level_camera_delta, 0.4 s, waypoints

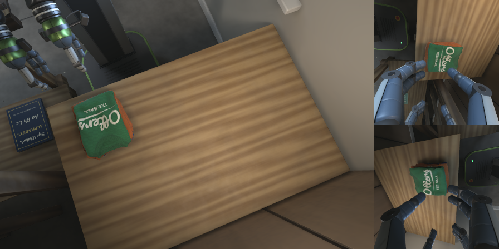R -431 670 275, 15 96 -23, -35 27 90, 43, tips 0 -30 145, 12 29 147, -12 30 147. L -325 671 329, 9 96 -27, 43 -28 -86, 43, tips 0 30 146, 12 -29 147, -12 -29 147. Base. Camera 973, 0 98 19, 100 0 0

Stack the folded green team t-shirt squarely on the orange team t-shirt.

done
